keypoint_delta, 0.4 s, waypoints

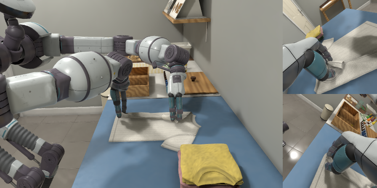R -117 446 923, -2 100 -9, 3 9 100, 24, tips 21 36 153, 30 80 155, 6 81 154. L 113 443 871, -1 100 -7, 4 7 100, 31, tips 21 -32 153, 30 -84 155, 6 -83 154. Base. Camera 479, -2 37 93, 100 5 0

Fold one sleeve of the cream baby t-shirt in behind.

R500500497499499497500500506t500500500i500500500m500500500 L500496505499501501499499492t500500500i500499500m500500500
